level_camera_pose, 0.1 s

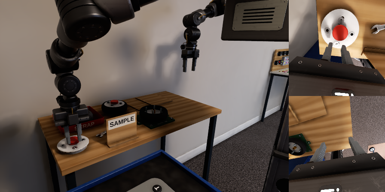R 279 188 1141, 0 100 0, 80 0 60, 70. L -254 358 596, 0 100 0, 86 0 51, 27. Base. Camera 1255, 0 30 95, 100 -1 0
R570547535500600500580500560070 L437589399500600500586500551027 B500500500

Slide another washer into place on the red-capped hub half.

L436589398500600500583500556027
